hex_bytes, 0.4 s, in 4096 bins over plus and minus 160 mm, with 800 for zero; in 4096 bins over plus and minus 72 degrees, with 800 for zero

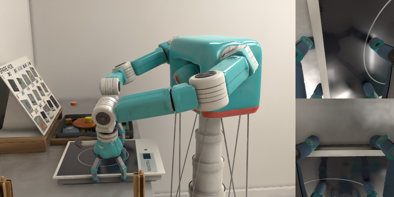R -139 458 1166, 3 96 -27, 75 -20 -63, 97, tips 0 -56 123, 55 0 123, 0 54 123, -54 0 123. L -120 458 936, -1 96 27, -76 -19 63, 97, tips 0 54 123, 56 0 123, 0 -56 123, -54 0 123. Base. Camera 1296, 0 24 97, 100 0 0

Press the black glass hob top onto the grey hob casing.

8008008008008008003F080080C80B7F28007FE8008008008008008008008008008008008006608008008007508007FE8008AB7FE800800800800800800
